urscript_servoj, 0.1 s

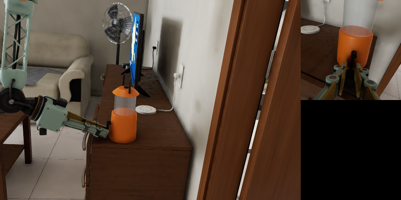R joints -70 76 117 49 -72 11, 519 642 36, 86 27 -43, 30 -95 -1, 21. Torso joints 166. Camera 575 -318 505, 12 94 -32, 99 -10 10
servoj([-1.2244, 1.3222, 2.0350, 0.8517, -1.2638, 0.1862])
rq_move(224)
set_torso([0.166])

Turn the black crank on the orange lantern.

servoj([-1.2599, 1.3160, 1.9761, 1.0466, -1.2042, -0.1774])
rq_move(231)
